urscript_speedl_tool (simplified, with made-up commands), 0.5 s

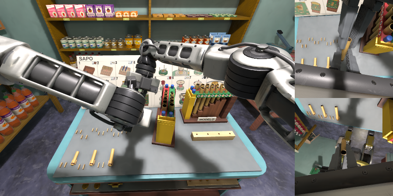R -43 309 321, -26 80 -55, 89 41 18, 13. L -52 330 297, -6 80 59, 97 20 -17, 13. Base. Head 0 39. Camera 549, 0 63 78, 100 0 0

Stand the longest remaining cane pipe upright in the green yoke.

right: speedl(in_tool([0.003, 0.005, -0.007, -0.02, 0.02, 0.00]), a=5)
right: rq_move(232)
left: speedl(in_tool([0.000, -0.001, -0.010, -0.01, 0.00, 0.01]), a=5)
left: rq_move(190)
set_base([0.000, 0.000, 0.000])
set_head([0.00, 0.00])
